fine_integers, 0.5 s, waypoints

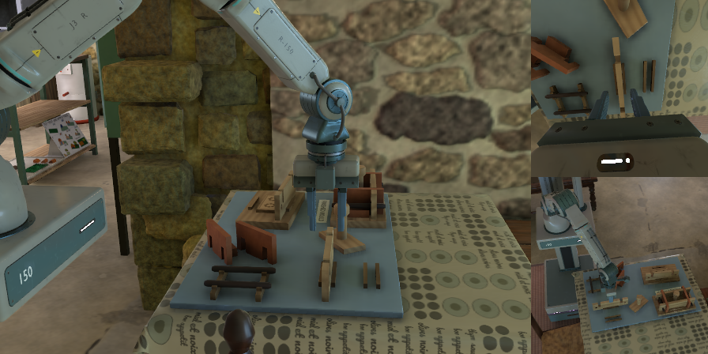R 575 248 846, 1 0 -100, 100 2 1, 38. Camera 652 -784 1249, -17 94 -29, 99 17 -3
57480,24843,84633,21978,22380,66,3829

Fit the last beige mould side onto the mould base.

57708,24663,78382,21930,22410,57,3829
